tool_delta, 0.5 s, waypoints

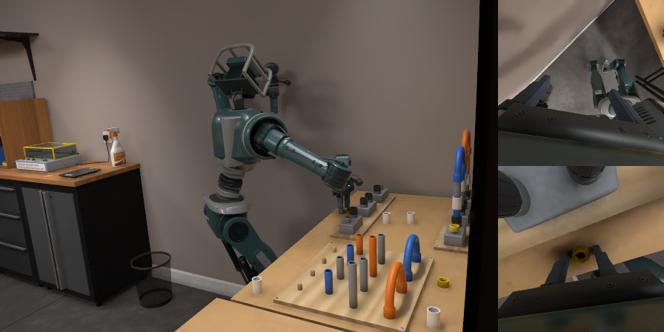R 365 582 1709, 0 100 -1, -64 -1 -77, 47. L 116 174 2141, 0 100 -1, 7 -1 -100, 110. Base. Camera 585, -2 21 98, 100 8 0

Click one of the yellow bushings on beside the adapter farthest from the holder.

R500500500500499500453 B500500500
